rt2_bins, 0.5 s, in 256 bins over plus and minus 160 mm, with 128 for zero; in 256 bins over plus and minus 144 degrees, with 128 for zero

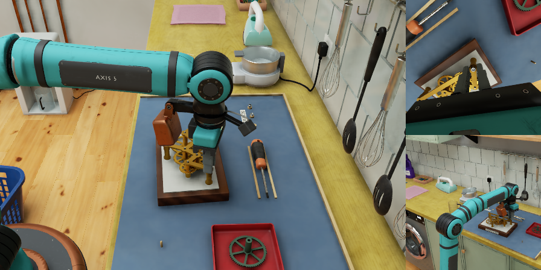R 697 -50 104, 0 0 -100, -29 -96 0, 17. Camera 654 -714 694, 3 79 -61, 100 -4 1

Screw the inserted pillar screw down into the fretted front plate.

0 128 128 128 128 128 113 239
